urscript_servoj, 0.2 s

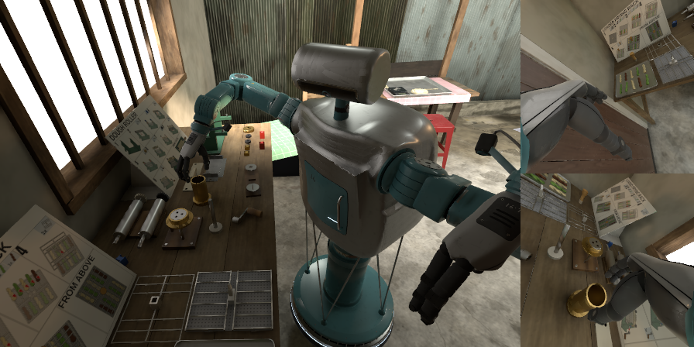R joints 145 79 -120 129 84 -60 31, 475 -289 124, 0 0 -100, 93 38 0, 71, tips 15 4 124, 21 90 126, 4 90 125. L joints -59 83 134 119 104 -109 25, 328 441 306, 0 0 -100, -100 0 0, 96, tips 15 12 123, 21 -106 124, 4 -106 125. Torso joints 182. Base. Camera 631 523 642, -36 -74 -56, -88 47 -6
servoj([2.5257, 1.3794, -2.1029, 2.2562, 1.4601, -1.0468, 0.5359]) # right
rq_move(67) # right
set_thumb([0.015, 0.004, 0.124]) # right
set_index([0.021, 0.090, 0.126]) # right
set_middle([0.004, 0.090, 0.125]) # right
servoj([-1.0346, 1.4463, 2.3463, 2.0792, 1.8238, -1.9110, 0.4449]) # left
rq_move(0) # left
set_thumb([0.015, 0.012, 0.123]) # left
set_index([0.021, -0.106, 0.124]) # left
set_middle([0.004, -0.106, 0.125]) # left
set_torso([0.182])
set_base([0.000, 0.000, 0.0000])

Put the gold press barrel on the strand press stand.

servoj([2.5102, 1.3787, -2.1095, 2.2547, 1.4429, -1.0334, 0.5397]) # right
rq_move(87) # right
set_thumb([0.015, 0.011, 0.124]) # right
set_index([0.021, 0.086, 0.126]) # right
set_middle([0.004, 0.085, 0.125]) # right
set_base([0.000, 0.000, -0.0001])
